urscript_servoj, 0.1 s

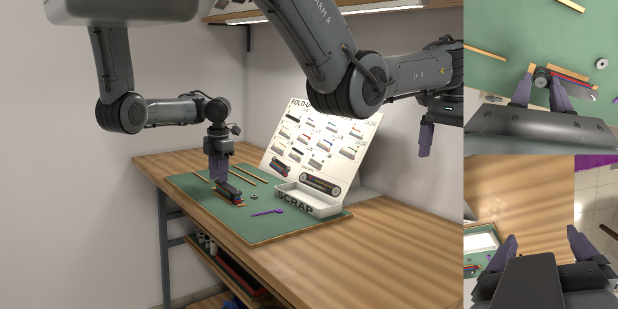R joints 39 -3 -5 61 2 -100 3, 636 -194 224, 0 0 -100, 0 -100 0, 94. L joints -1 -1 30 91 -71 -90 -129, 368 347 64, 0 0 -100, 16 -99 0, 35. Torso joints 650. Base. Camera -161 -628 452, 49 83 -28, 86 -51 0
servoj([0.6797, -0.0546, -0.0796, 1.0672, 0.0431, -1.7488, 0.0536]) # right
rq_move(0) # right
servoj([-0.0093, -0.0102, 0.5187, 1.5838, -1.2390, -1.5759, -2.2560]) # left
rq_move(161) # left
set_torso([0.650])
set_base([0.000, 0.000, 0.0000])

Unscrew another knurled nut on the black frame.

servoj([-0.0096, -0.0104, 0.5188, 1.5842, -1.2389, -1.5760, -2.2539]) # left
rq_move(210) # left
